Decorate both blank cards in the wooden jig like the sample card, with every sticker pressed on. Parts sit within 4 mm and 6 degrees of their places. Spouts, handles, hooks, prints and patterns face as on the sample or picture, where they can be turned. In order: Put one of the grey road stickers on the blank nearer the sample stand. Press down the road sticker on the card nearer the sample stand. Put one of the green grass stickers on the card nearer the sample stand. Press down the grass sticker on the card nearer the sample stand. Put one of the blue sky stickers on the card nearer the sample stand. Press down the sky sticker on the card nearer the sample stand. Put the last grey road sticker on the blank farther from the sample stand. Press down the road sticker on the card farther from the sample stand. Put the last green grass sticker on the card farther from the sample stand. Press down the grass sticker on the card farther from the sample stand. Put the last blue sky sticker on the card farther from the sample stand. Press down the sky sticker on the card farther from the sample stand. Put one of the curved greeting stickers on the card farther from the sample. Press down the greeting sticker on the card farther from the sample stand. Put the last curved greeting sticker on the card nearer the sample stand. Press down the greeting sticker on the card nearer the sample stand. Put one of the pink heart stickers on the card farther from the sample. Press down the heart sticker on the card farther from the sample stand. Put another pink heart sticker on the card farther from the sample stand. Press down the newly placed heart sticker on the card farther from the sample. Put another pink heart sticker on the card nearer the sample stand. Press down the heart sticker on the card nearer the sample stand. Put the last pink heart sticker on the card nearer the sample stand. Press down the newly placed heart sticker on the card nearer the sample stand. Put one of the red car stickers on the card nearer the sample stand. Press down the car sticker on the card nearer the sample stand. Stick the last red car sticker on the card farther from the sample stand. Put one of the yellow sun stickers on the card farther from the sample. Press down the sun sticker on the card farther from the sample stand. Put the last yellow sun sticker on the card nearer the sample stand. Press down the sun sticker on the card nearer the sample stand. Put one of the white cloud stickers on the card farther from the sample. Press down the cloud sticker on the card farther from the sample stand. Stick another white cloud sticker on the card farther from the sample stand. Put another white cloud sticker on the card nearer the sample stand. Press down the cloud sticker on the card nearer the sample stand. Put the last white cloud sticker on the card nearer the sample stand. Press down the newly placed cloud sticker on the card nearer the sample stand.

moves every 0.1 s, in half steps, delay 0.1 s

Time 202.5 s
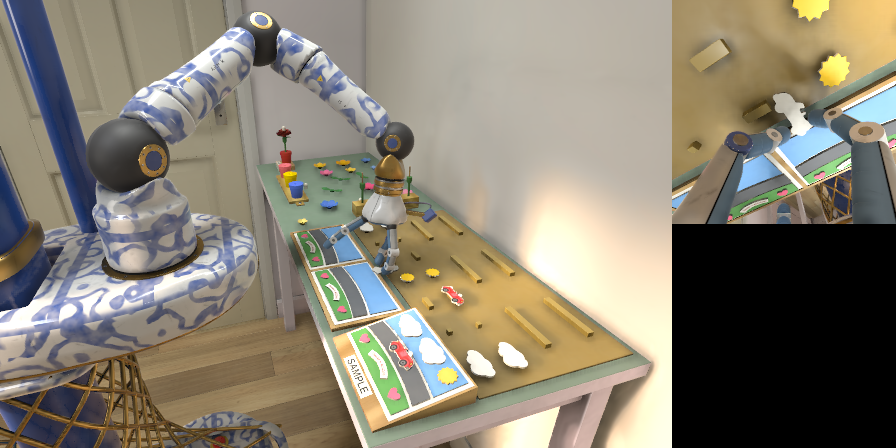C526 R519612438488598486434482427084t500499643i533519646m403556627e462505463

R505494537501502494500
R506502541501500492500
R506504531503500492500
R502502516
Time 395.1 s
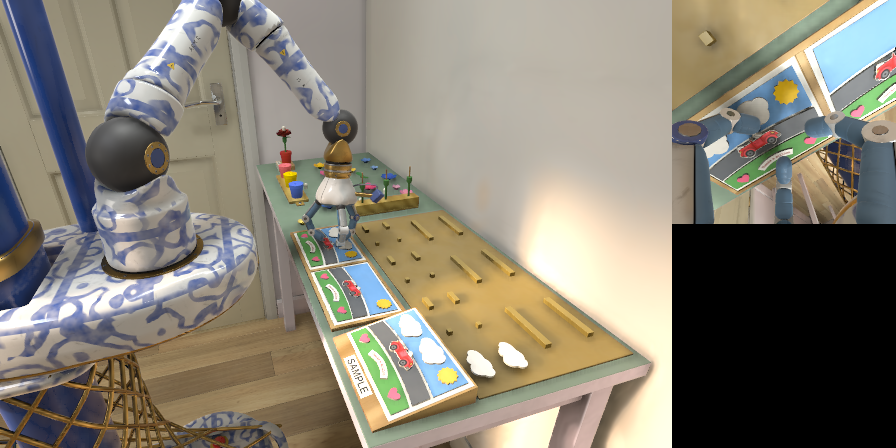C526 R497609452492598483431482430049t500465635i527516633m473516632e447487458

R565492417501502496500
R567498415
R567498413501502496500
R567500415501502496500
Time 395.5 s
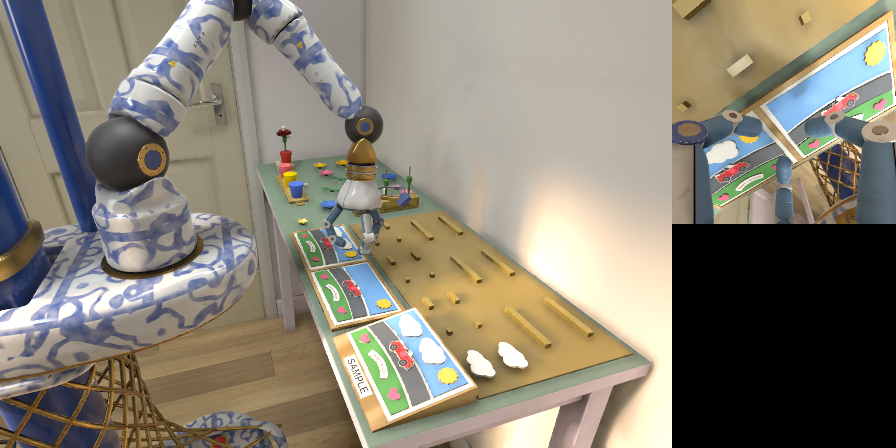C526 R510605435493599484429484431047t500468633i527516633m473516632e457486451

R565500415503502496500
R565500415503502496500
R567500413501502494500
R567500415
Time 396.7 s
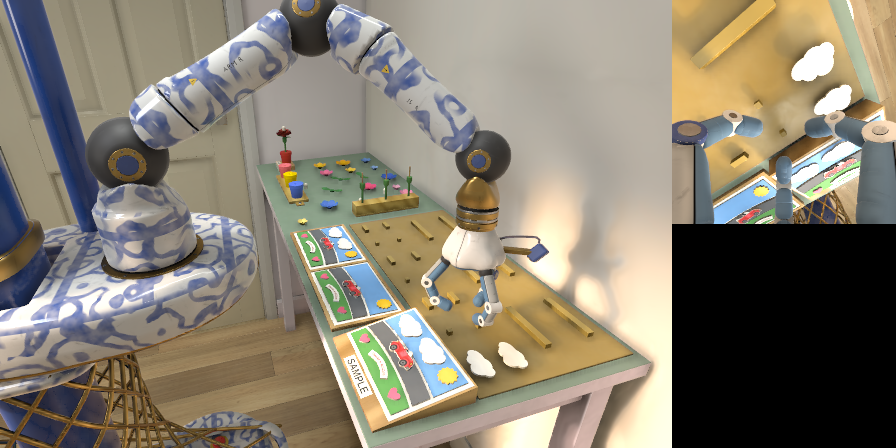C526 R552605381500599488426491434047t500468633i527516633m473516632e491500420

R560516422501502494500
R542530448
R522538473501502496500
R507526491
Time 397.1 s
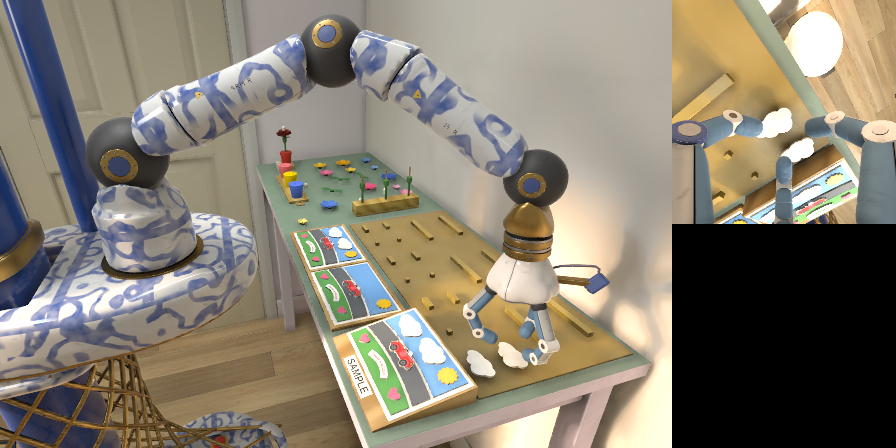C526 R564609366502599489425494434047t500468633i527516633m473516632e499510408

R502510498
hold
hold
hold
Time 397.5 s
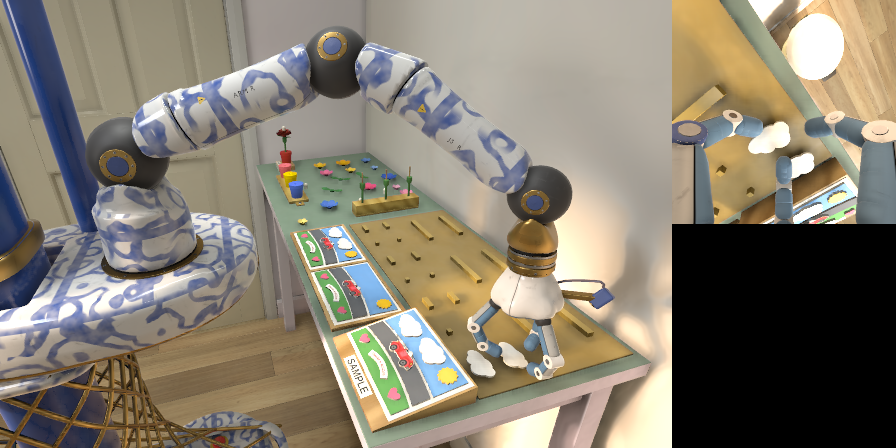C526 R565612364503599489424495435047t500468633i527516633m473516632e500513406

R498506502
R495514503500502500500
R498514502
R500510500
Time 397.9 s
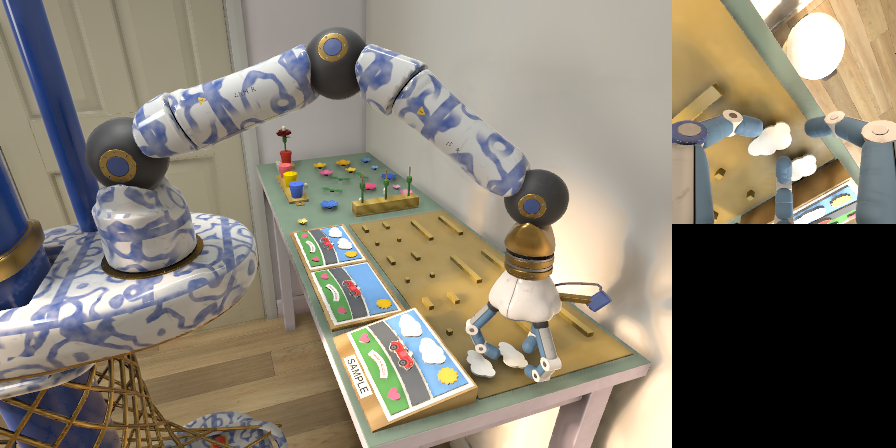C526 R565614365503599489424495435047t500468633i527516633m473516632e500513407

hold
hold
hold
Rt500504500i496497500m504498500
R498500502500500502500
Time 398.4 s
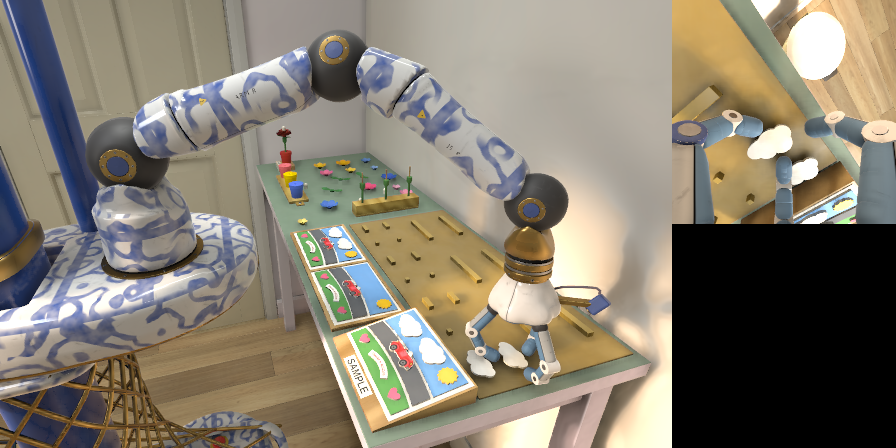C526 R565615365503599489424495435047t500468633i527516633m473516632e501514407

Ri495497500m504498500
R500500500t500502500m504498500
Rt500503499i499500499m501499499
Rt500505498i497498498m503498498
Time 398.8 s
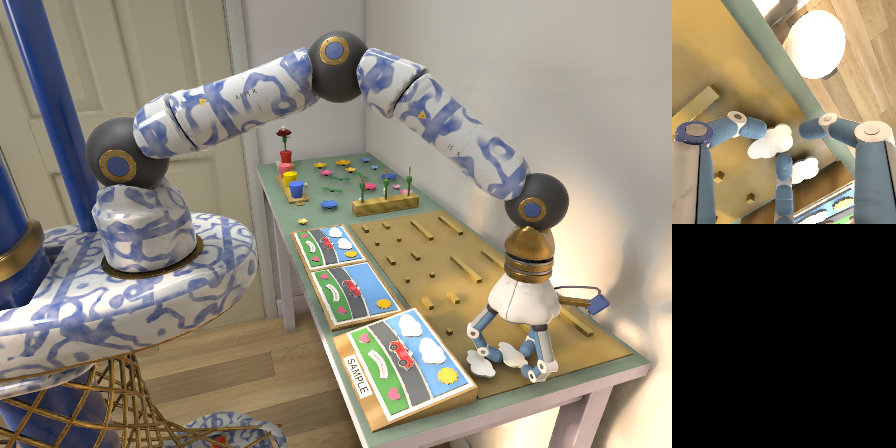C526 R565615365502599489424494435037t500472633i522513633m478513632e501514407

Rt500501500i499500500m501500500
Rt500502499i496498499m503498499
Ri496498499m504498499
Rt500503499m504497498
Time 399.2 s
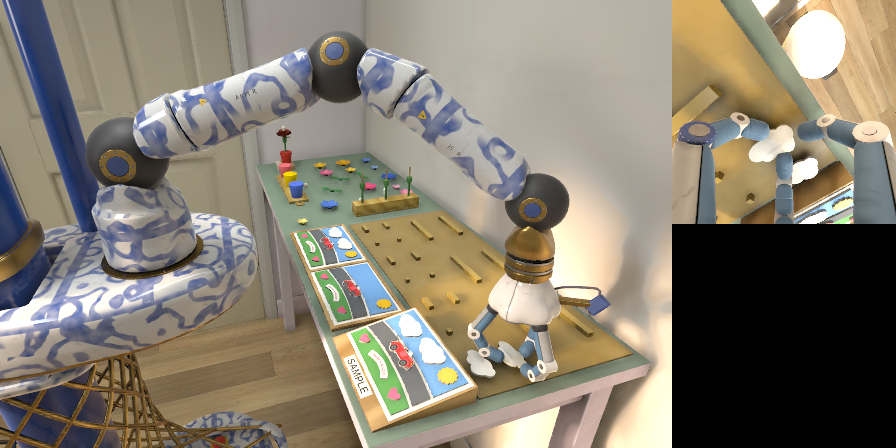C526 R565615365502599489424494435032t500475632i520511632m479512632e501514407

Rm503498499
hold
Ri501501501m499500501
R500496500t500500501i500500501m500500501
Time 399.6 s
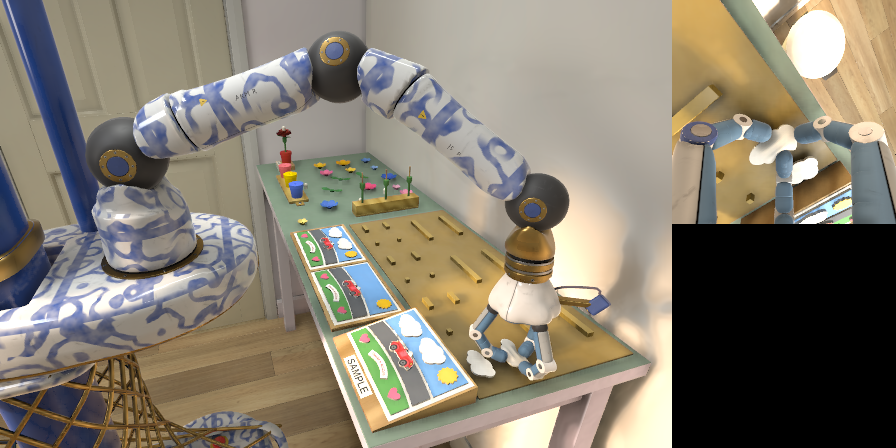C526 R565615365502599489424494435026t500477631i517510631m482510631e501514407

R500492500
R500486500t500499501i502501501m498501501
R500482500
R500486500i503501500
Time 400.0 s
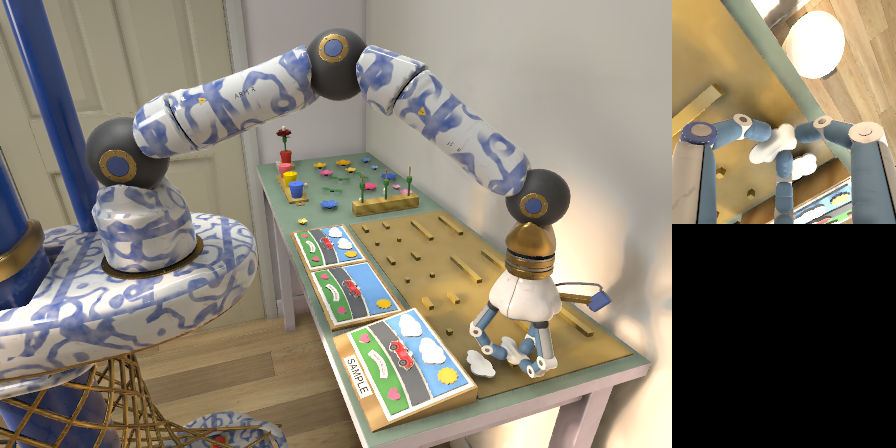C526 R565613365502599489424494435028t500477632i518511632m481511632e500513407

Ri502501500
hold
Rm499500500
R498496502
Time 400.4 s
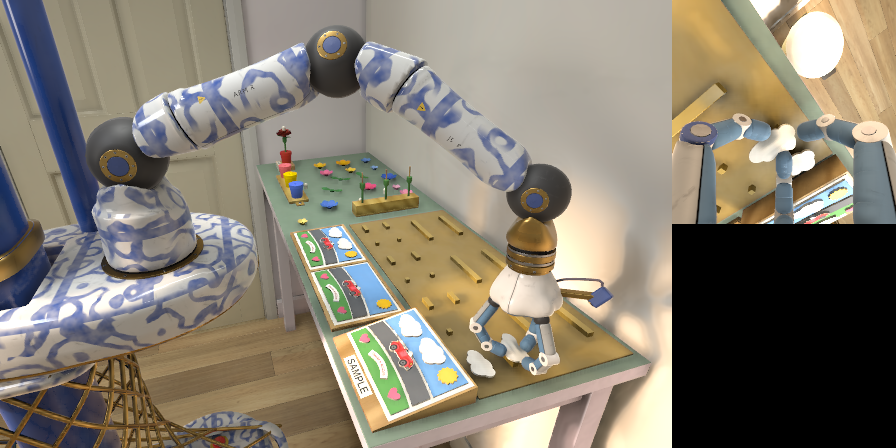C526 R565612365502599489424494435031t500476633i521512632m480512632e500512407

R495486503
R490474511
R476472527500498500500
R461476547
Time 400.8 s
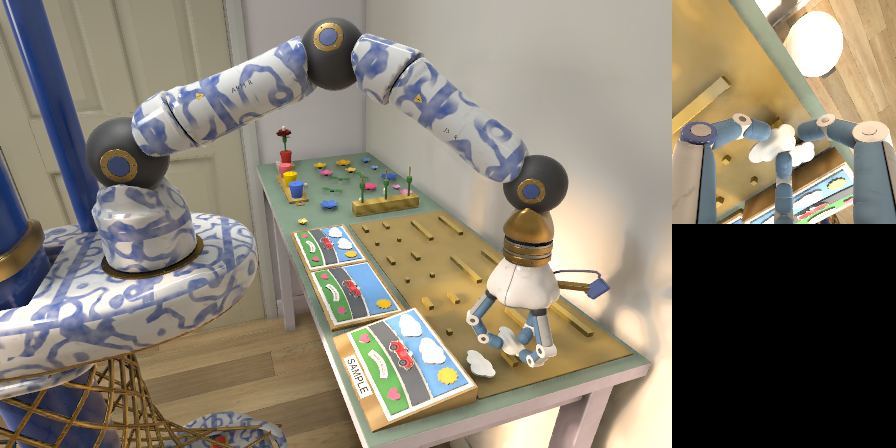C526 R563608366502599489424495435032t500476633i521512632m479512632e499510408

R449486559500498500500
R444494565500498500500
R442498566
R442498566500498502500
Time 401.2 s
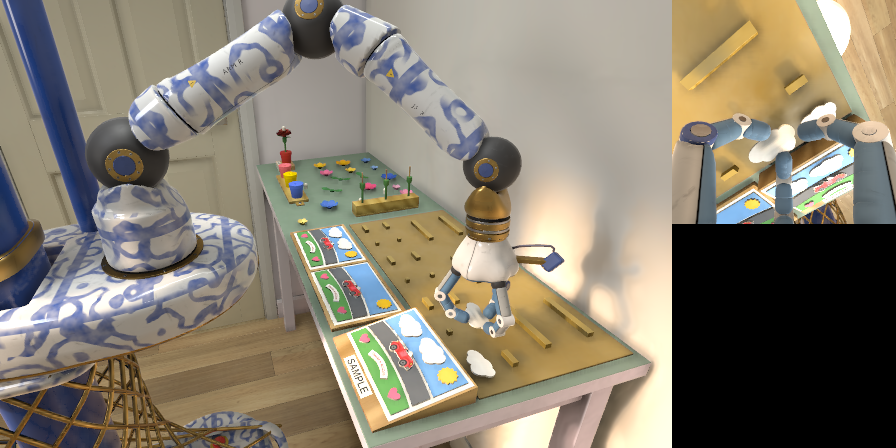C526 R552606379504599489425495434032t500476633i521512632m479512632e492499417

R442498566500496502500
R444500567
R444500567
R442500566502498502500
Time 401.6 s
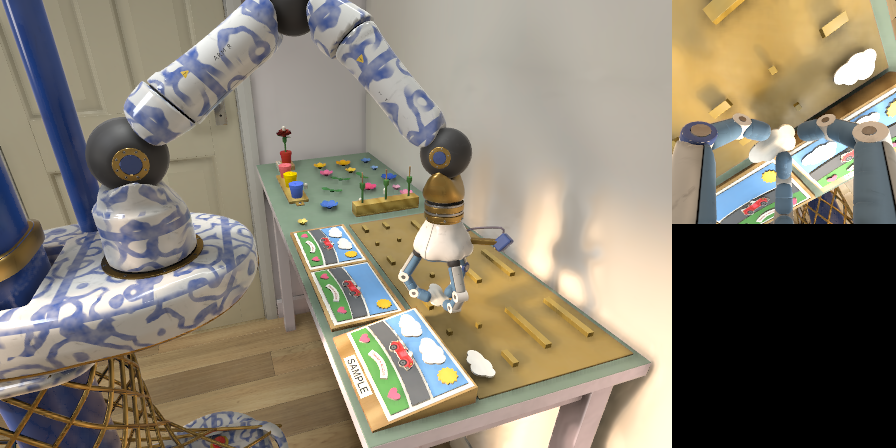C526 R540606393504599489426495432032t500476633i521512632m479512632e484492426

R442500566
R442500564500498500500
R444500567500498500500
R442500566500496502500
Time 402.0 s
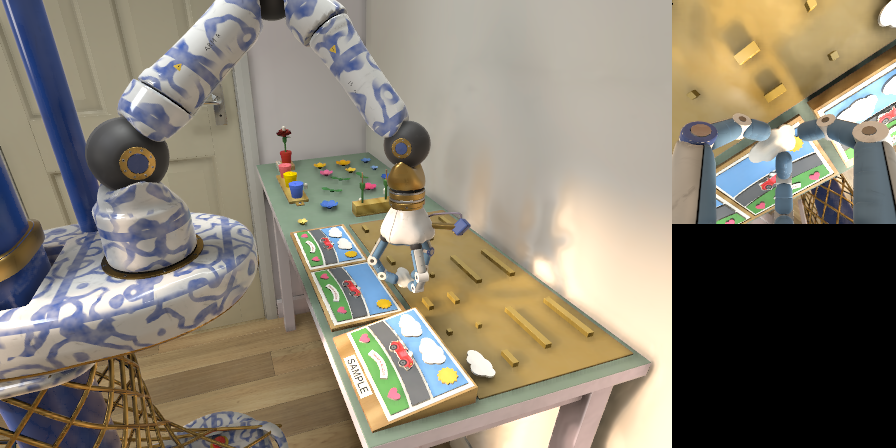C526 R528606407504599489427495431032t500476633i521512632m479512632e475486433

R444500565
R444502565
R447510561500498500500
R454520554
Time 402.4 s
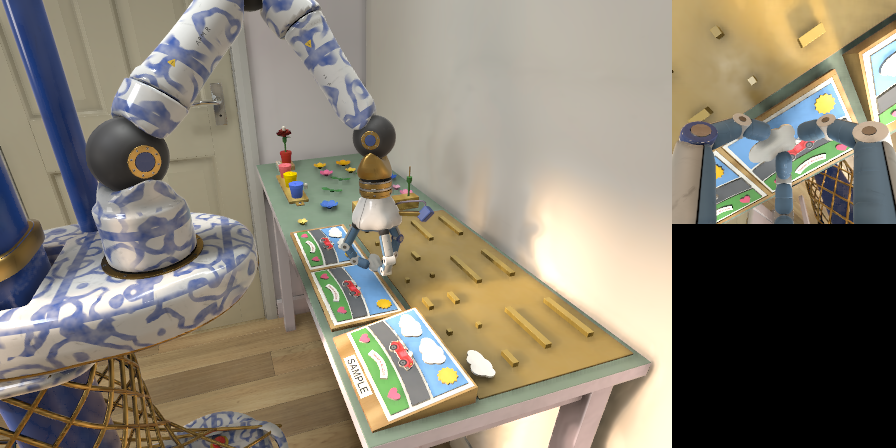C526 R516607420504599489429495430032t500476633i521512632m479512632e465482440

R470530536502498500500
R486532516502498502500
R495520503
hold
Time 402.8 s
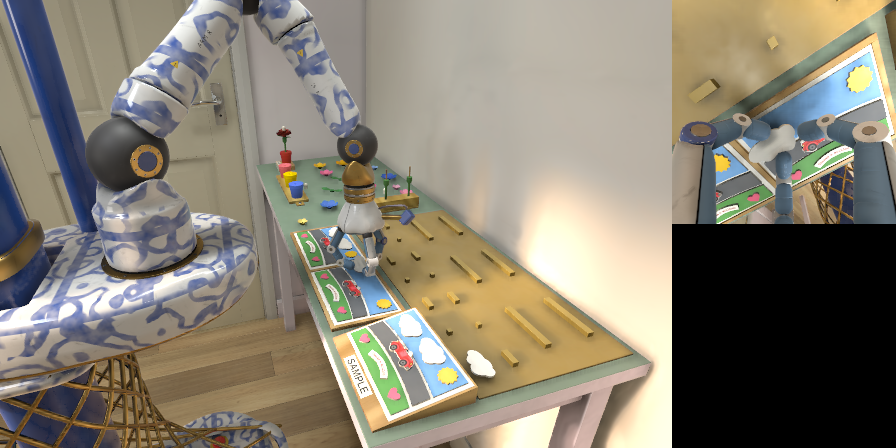C526 R511613427503599489430495429032t500476633i521512632m479512632e463483444

R500500500
hold
hold
R502506500
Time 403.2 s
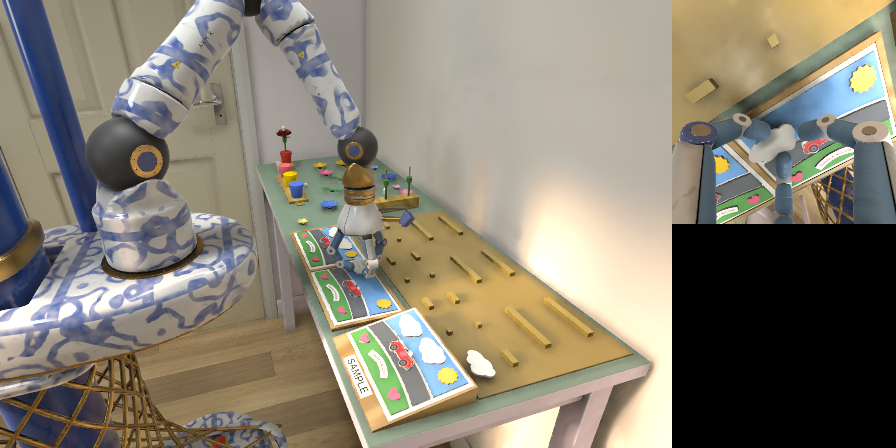C526 R511613427503599490430495429032t500476633i521512632m479512632e463484444

R502512500
R502514500
R500510500
hold
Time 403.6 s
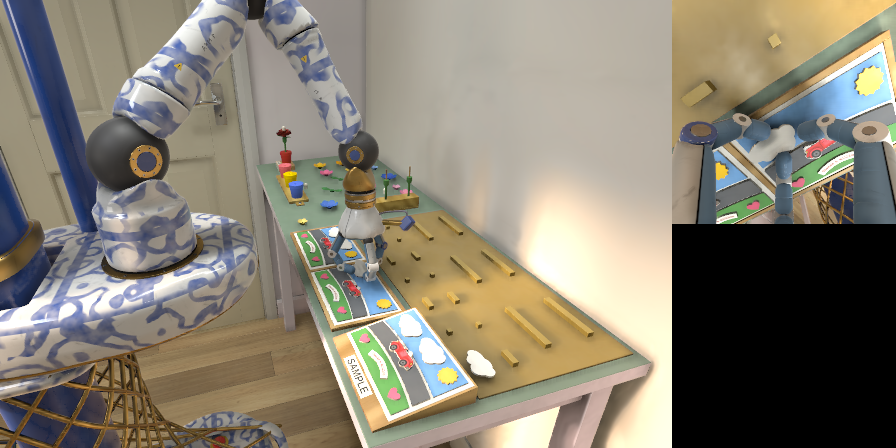C526 R511615427503599490430495429032t500476633i521512632m479512632e465485444

hold
R500500500
hold
hold
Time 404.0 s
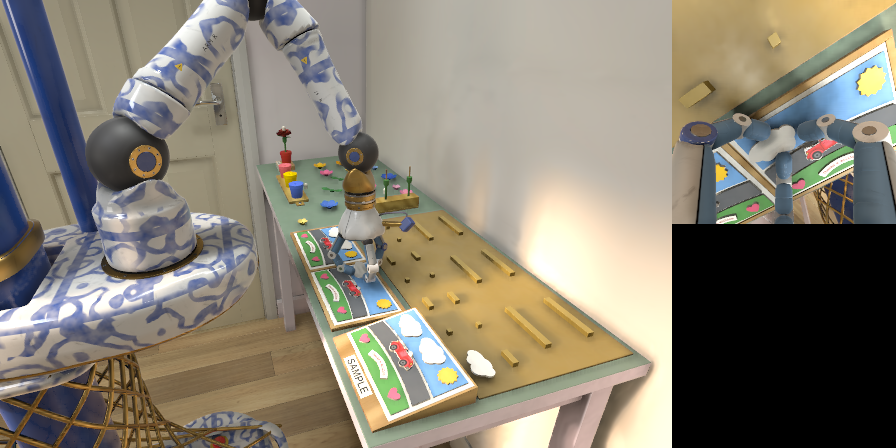C526 R511616427503599490430495429032t500476633i521512632m479512632e465486444

Rt500498500i502501500m498501500
Rt500494500i505503500m496503500
Rt500493500i506504500m494504500
Rt500494500i505503500m495503500
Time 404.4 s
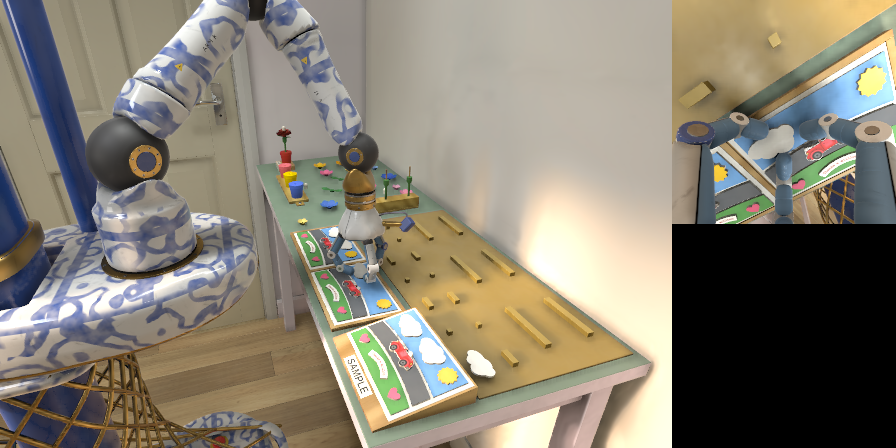C526 R511616427503599490430495429038t500472633i523513632m477513632e465486444

hold
hold
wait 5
R500492500
R500486500
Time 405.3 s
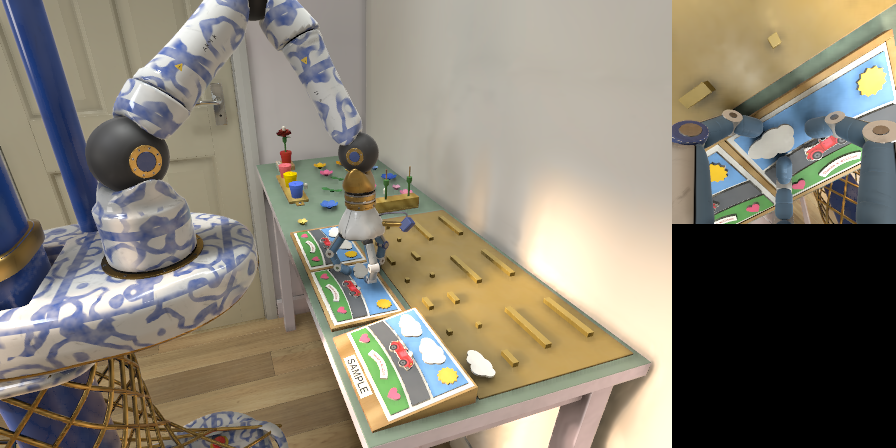C526 R511616427503599490430495429047t500468633i527516632m473516632e465486444

R500486500
R498490498
R487492494495500503500
R473490488491500509500
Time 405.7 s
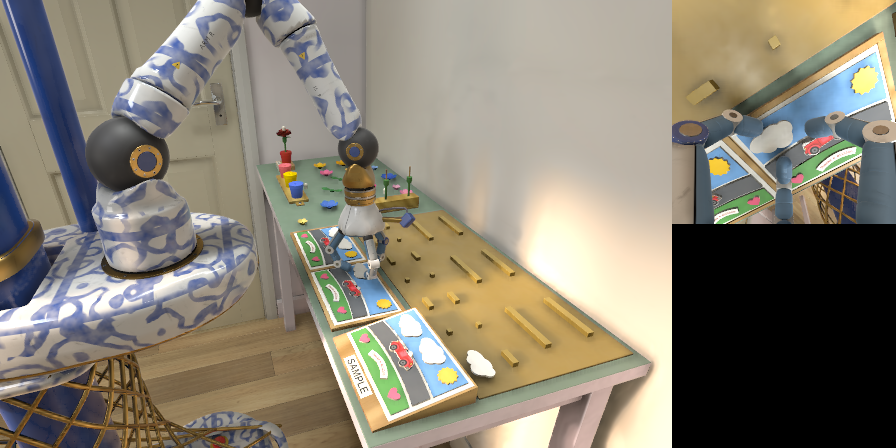C526 R511613427503599490430495429047t500468633i527516632m473516632e463484444

R468492485488502512500
R468496485488502512500
R479504491
R492510497
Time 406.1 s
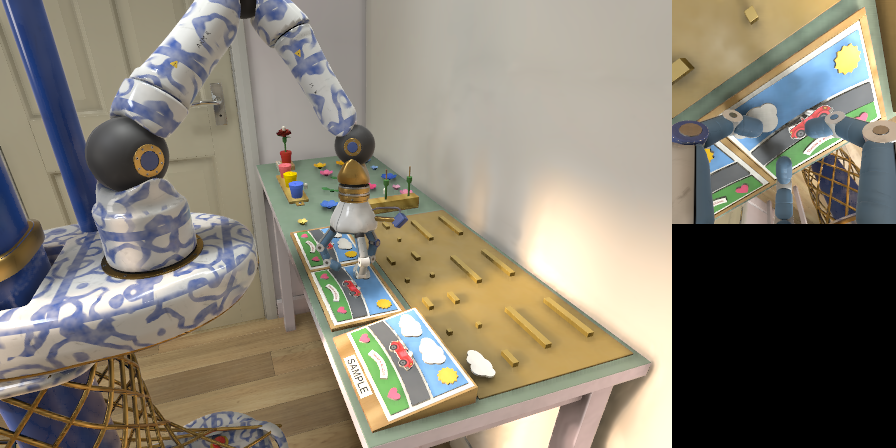C526 R505612424496598483430485430047t500468633i527516632m473516632e460485448

R498516500
R500518500
R500512500
hold
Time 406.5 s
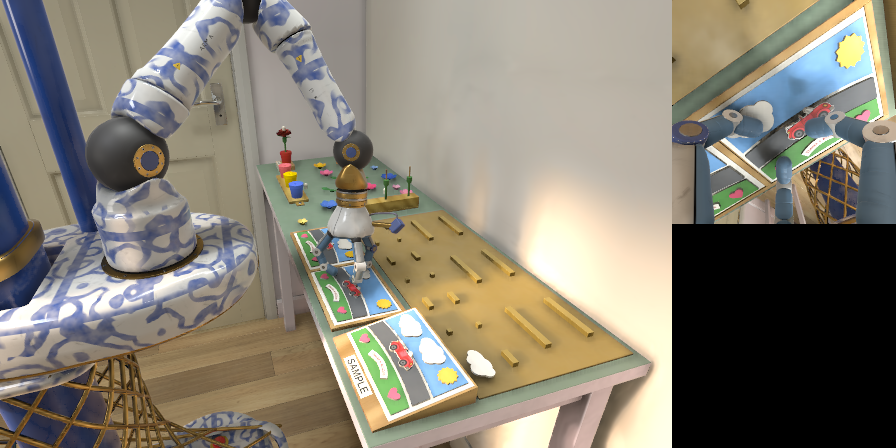C526 R504614424495598482430484430047t500469632i527516632m473516632e461487449

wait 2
R500506500t500498502
hold
R498506498498500502500t500498503
Rt500497503
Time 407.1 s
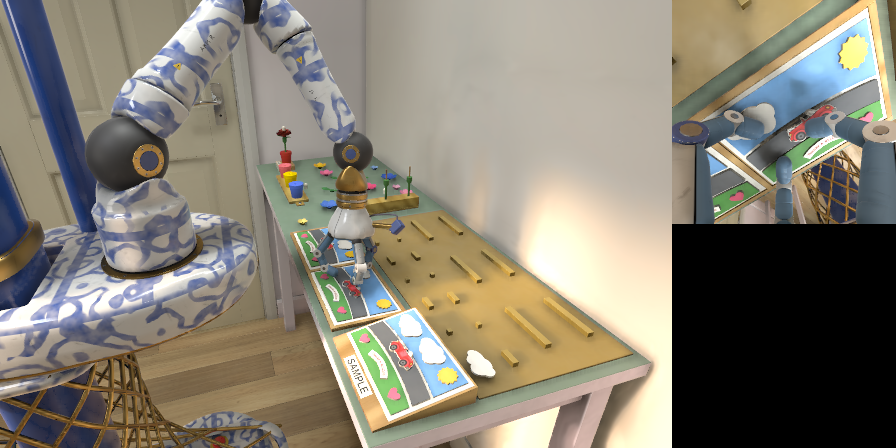C526 R504615424496598482430484430046t500470631i527516632m473516632e462487449

hold
R498504498t500497503
R498494500t500496504
R500482498499500504500
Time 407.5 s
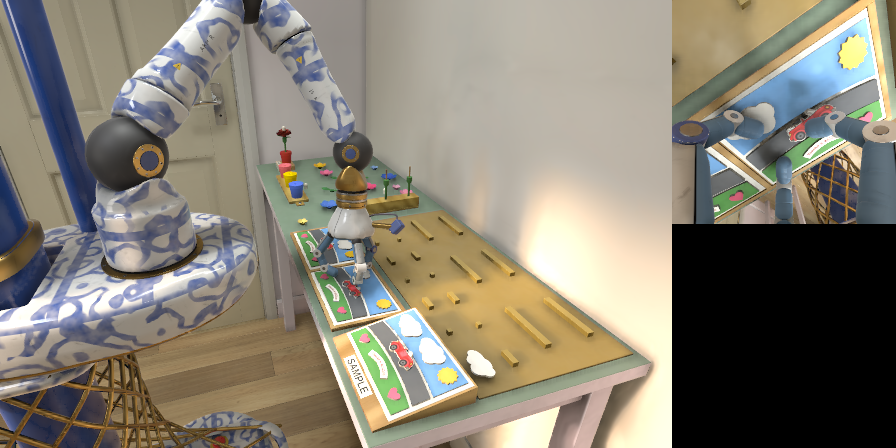C526 R504615424496598482430484430046t500469631i527516632m473516632e462487449

R505464493504496511500
R510452487507492519500t500501499
R510464489506494515500t500502498
hold
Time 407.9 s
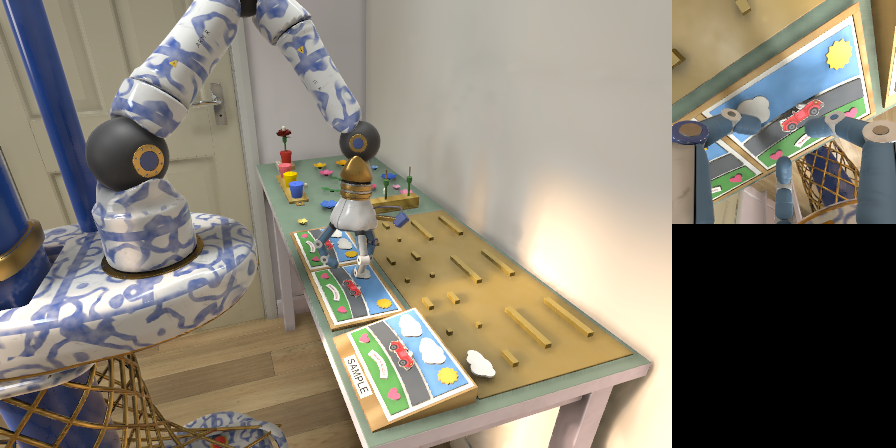C526 R504608422489598484433481428049t500466635i527516632m473516632e461484445

Rt500501499
hold
Rt500505502i492496503m508496503
Rt500512506i506503505m494503505
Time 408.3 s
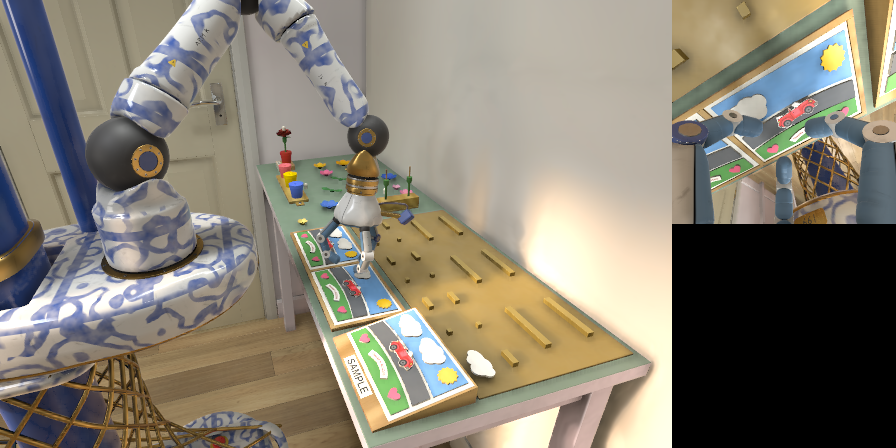C526 R505606422487598485435480427047t500468633i527516632m473516632e462483444

Rt500512506i510506505m492504505
Rt500514503i514508505m483510504
Rt500517499i511506504m483510503
Rt500519496i508504503m482510501
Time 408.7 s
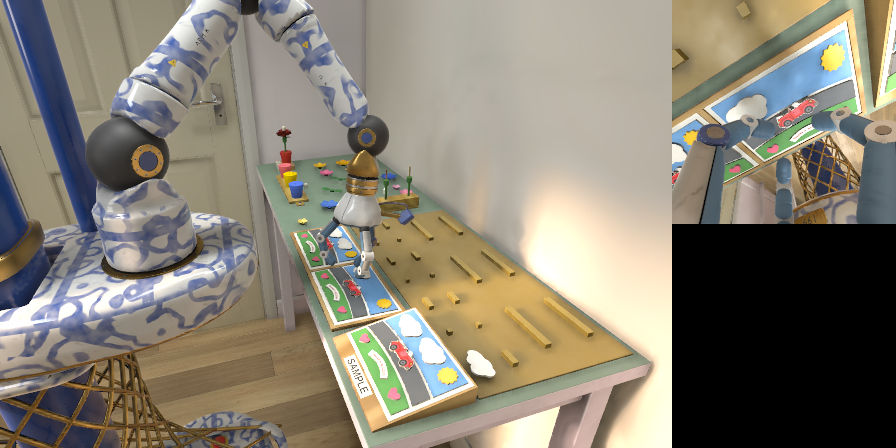C526 R505606422487598485435480427051t500483639i536521639m463521639e462483444

Rt500519494i507504503m482510499
Rt500512497i506504503m482510498
Rt500505502i506503503m486508499
Rt500498506i506503503m490506500
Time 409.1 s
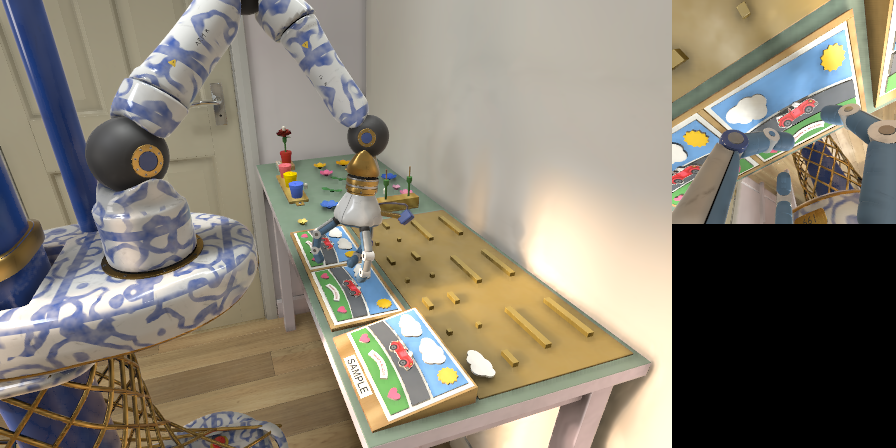C526 R505606422487598485435480427066t500504634i545526643m442533639e462483444

Rt500496506i506503502m492505500
Rt500497505i506504502m493504500
Rt500497503i506504501m493504499
R502498498i506504501m493504499
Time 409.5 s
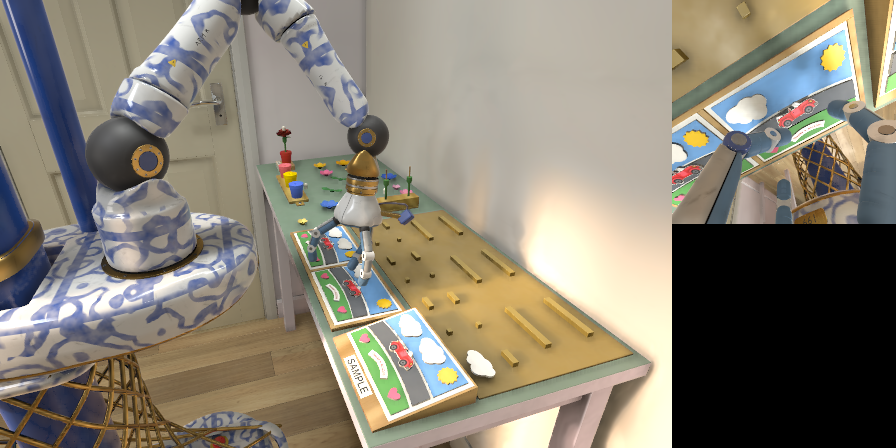C526 R505606422487598485435480427077t500500642i552530646m432539639e462483444

R509486491500500502500i507504500m494504499
R519476479i506504500m494504499
R539478457502500502500i506504500m494504499
R556488437i506503500m494504498
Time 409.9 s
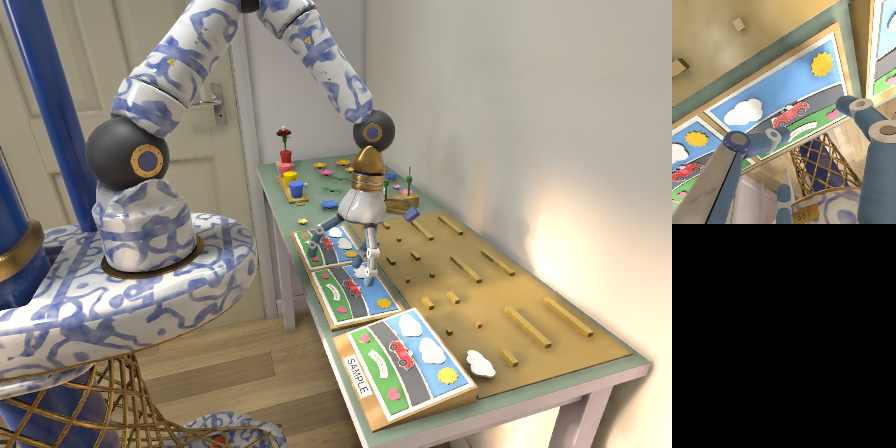C526 R508603419486598485435479427089t500499642i560535646m424544638e462483443

R565496427502498502500m494503498
R568498425502498502500m494503498
R568498423m494503498
R570500423500500502500m494503497
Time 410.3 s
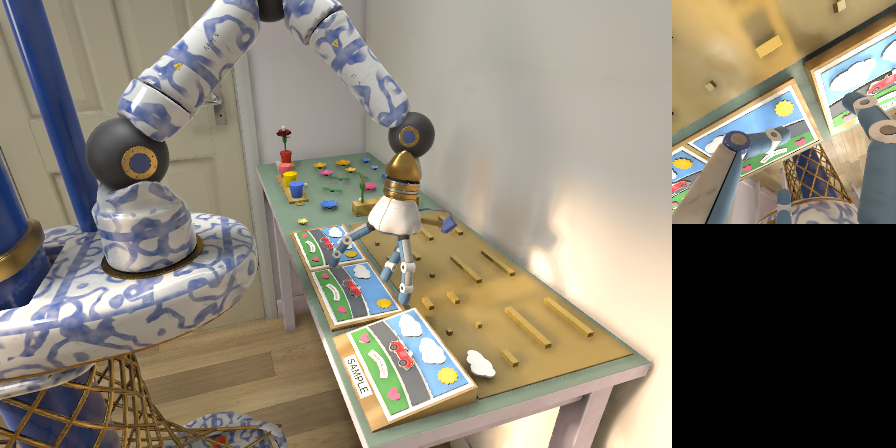C526 R521602404484598486436479426098t500499642i565537646m417548636e473486436

R568500423500498502500m494503497
R568500423m494503497
R568498423502500500500m494503496
R568502425502500500500m495503496
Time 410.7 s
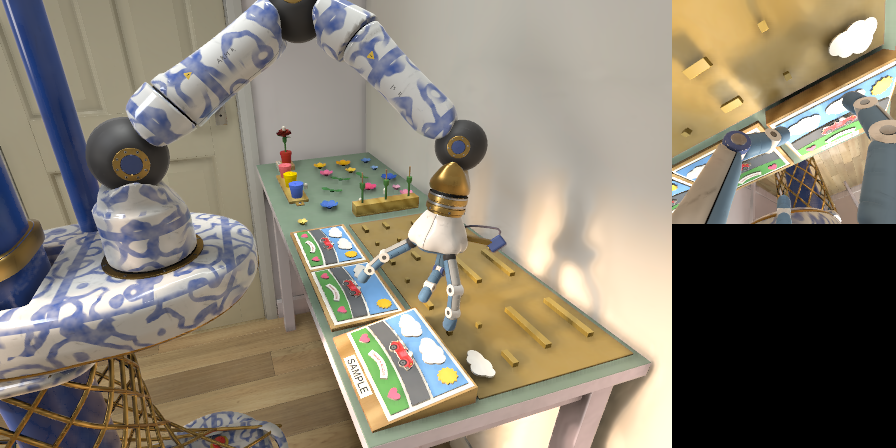C526 R536602388482597486437478426104t500499642i565537646m409552632e485494427

R563516430502498502500m495504495
R553532441m495503496
R532542464m495503496
R510542487
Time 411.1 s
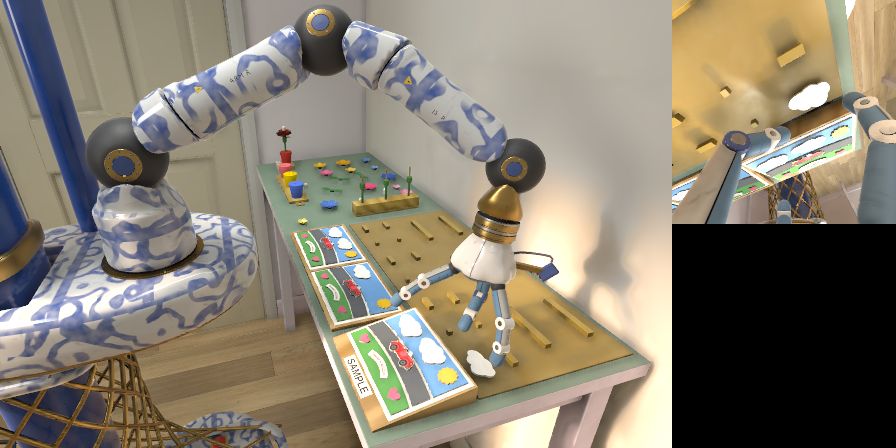C526 R548606374480597487438477425108t500499642i565537646m405555629e496505416

R500526500
R500510502
hold
hold
hold
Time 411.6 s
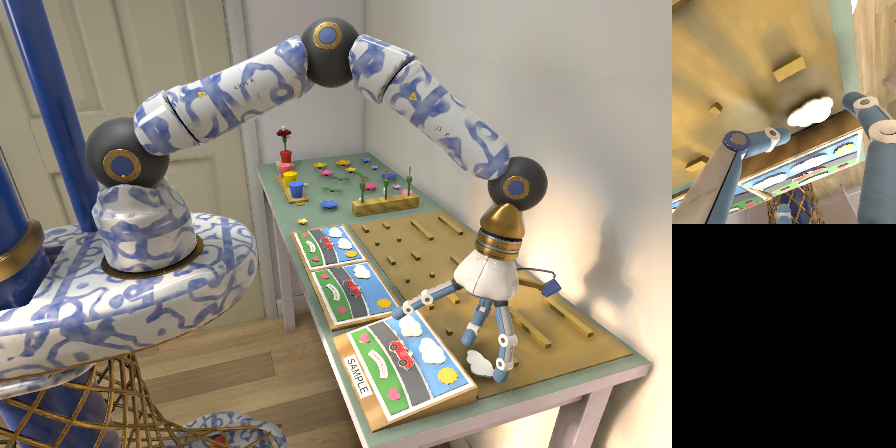C526 R548611373481597487437478425110t500499642i565537646m402556627e498510414

hold
R498510502500502502500
R496518501
R498518500
R500510498
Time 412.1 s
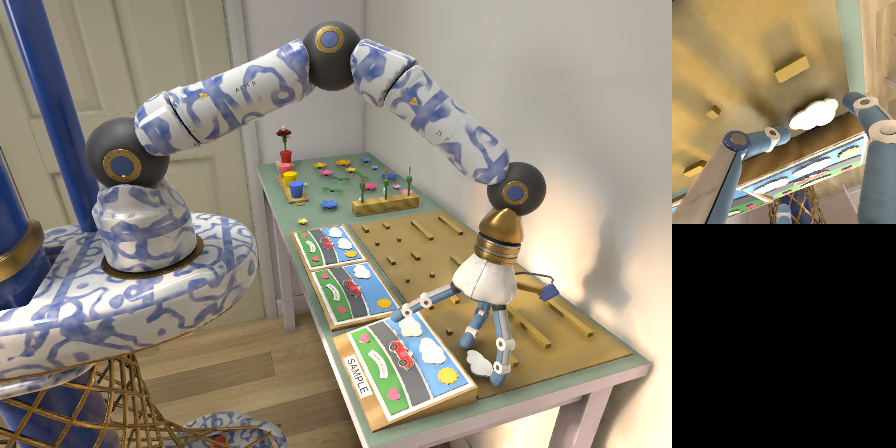C526 R548613374480597487437477426110t500499642i565537646m402556627e498511414

R500504498
hold
hold
R500500500
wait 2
R500502500498500500500
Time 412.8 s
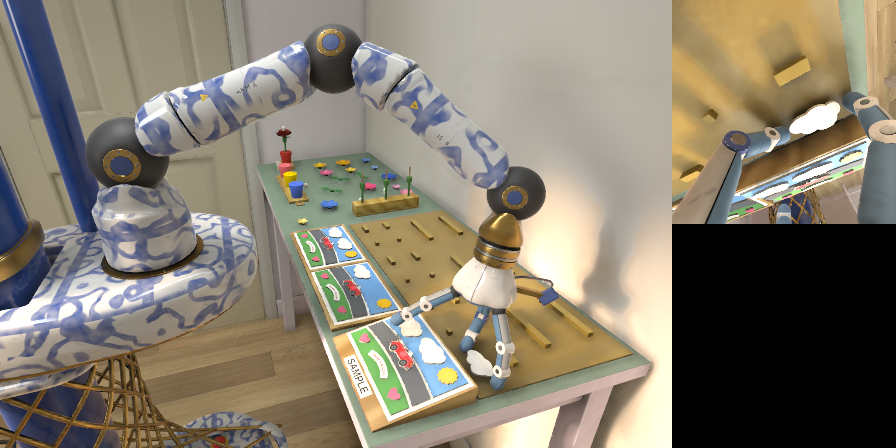C526 R548614373480597487437477426110t500499642i565537646m402556627e499512414

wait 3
Ri497499500
hold
Ri497499500
Ri497498500
hold
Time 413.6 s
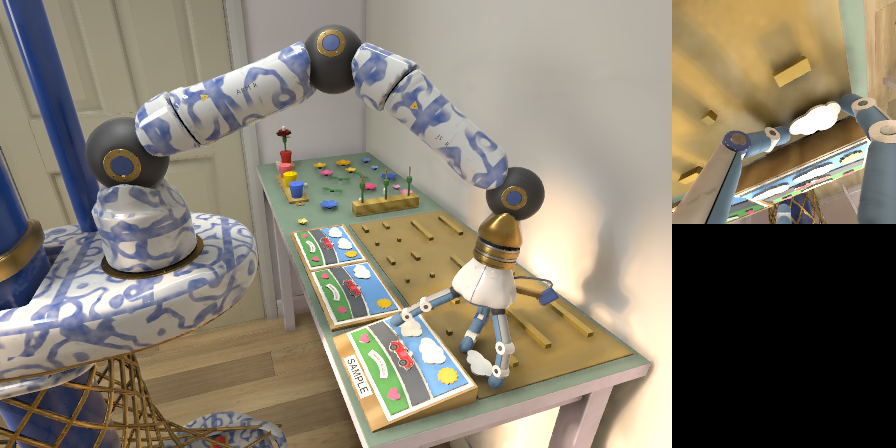C526 R548615373480597486437477426107t500499642i561535646m402556627e499512414

Ri497498500
Ri497498500
Ri496497501
Ri495497501
Ri498499501
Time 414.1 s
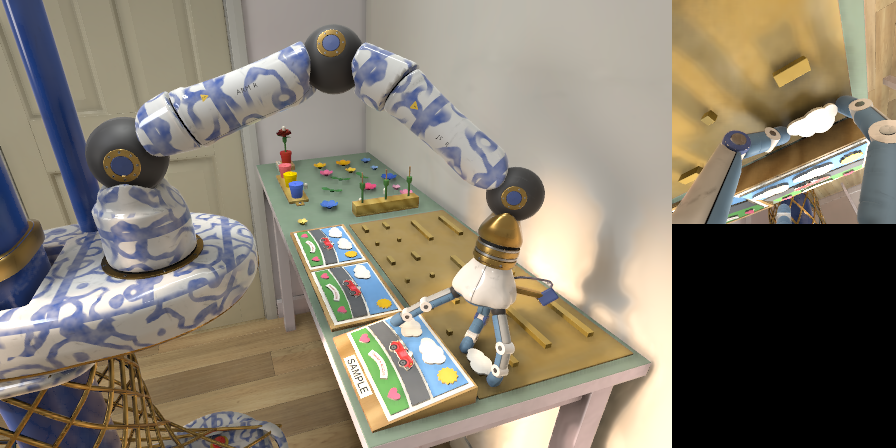C526 R548615373480597486437477426104t500499642i558533647m402556627e499512414

Ri501501500
hold
Rm499500499
hold
hold
Rm501500500
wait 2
Rm499500499
Rm499500499
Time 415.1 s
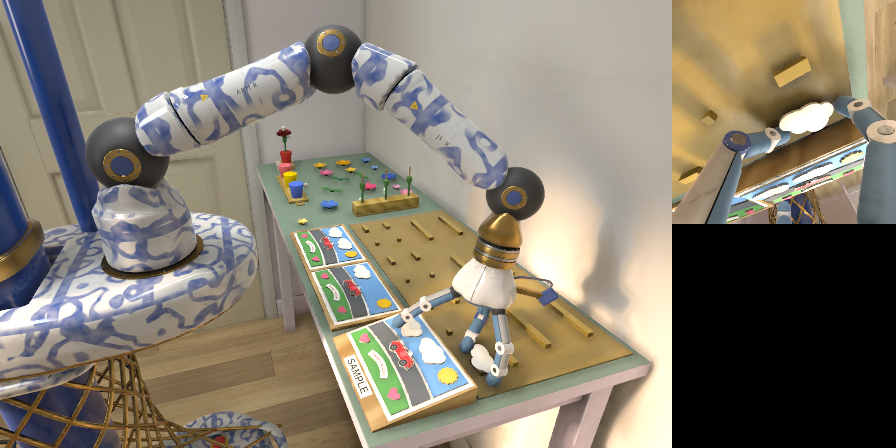C526 R548615373480597486437477426101t500499643i558533647m406554630e499512414

hold
hold
Rm500501499
hold
Rm500501499
Rm499500499
Rm499500500
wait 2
Ri506503500m496502496
hold
R498498502i506503500
Ri506504500
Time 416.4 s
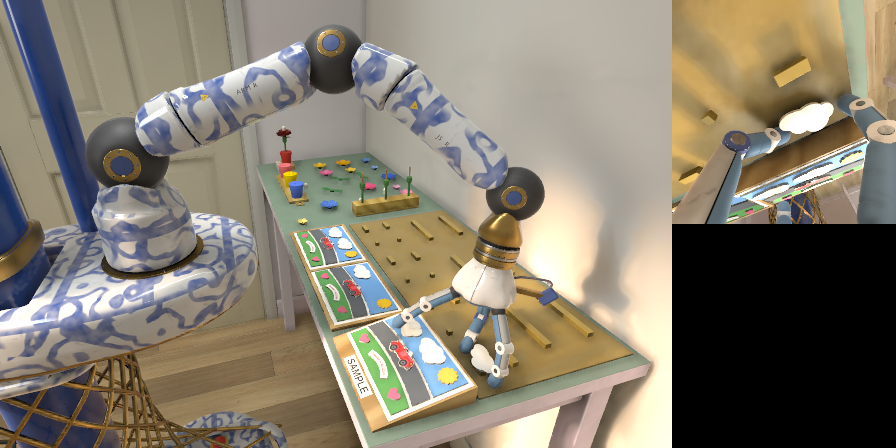C526 R548615373480597486437477426106t500499642i562536647m405555629e499512414

R500500500
hold
hold
hold
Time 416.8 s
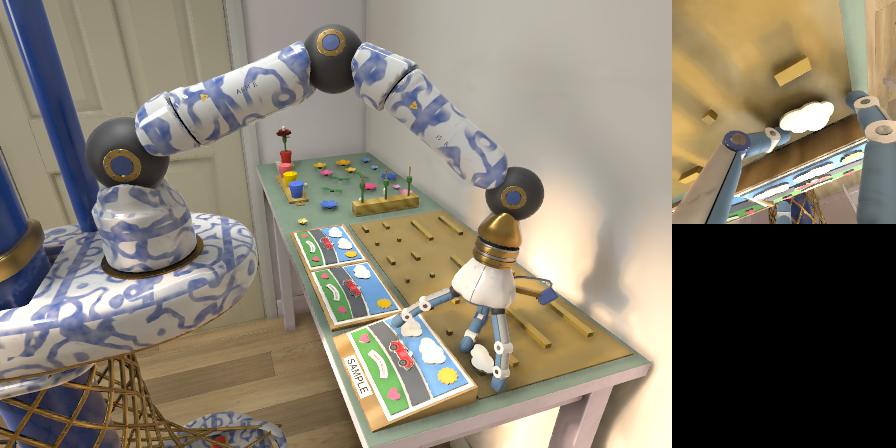C526 R548615373480597486437477426111t500499642i568540647m405555629e499512415

R498498502
R497498504
R497494504
R498488502
R500476500
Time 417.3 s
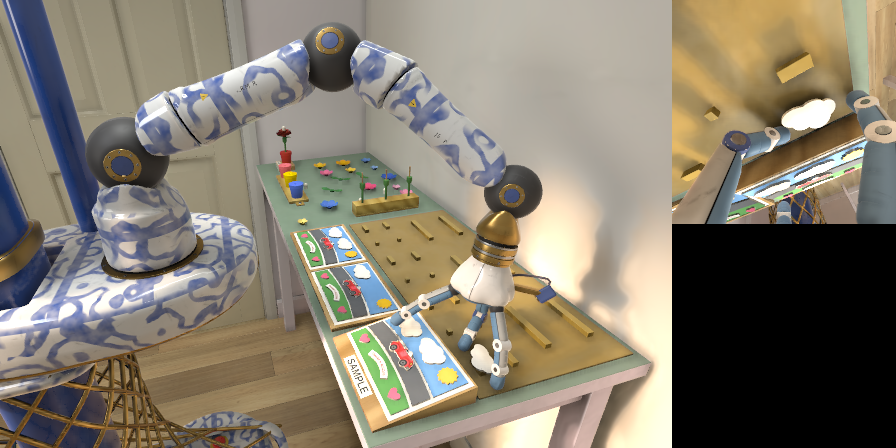C526 R547614374480597486437477426111t500499642i568540647m405555629e498511415

R504466501
R514456504
R523454507
R519468505
